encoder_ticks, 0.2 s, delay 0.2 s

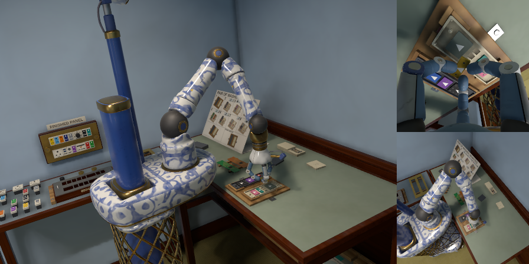R joints -12 48 -51 133 74 37 77, 336 -178 51, 1 0 -100, -100 -9 -1, 18, tips 0 -19 133, 13 8 132, -14 9 132. Torso joints 584. Base. Camera -516 -1142 760, 48 81 -34, 83 -55 -13
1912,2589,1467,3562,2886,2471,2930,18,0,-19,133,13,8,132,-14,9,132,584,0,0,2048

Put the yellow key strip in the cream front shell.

1959,2622,1478,3559,2936,2475,2992,3,0,-16,131,12,6,131,-14,7,131,584,0,0,2048
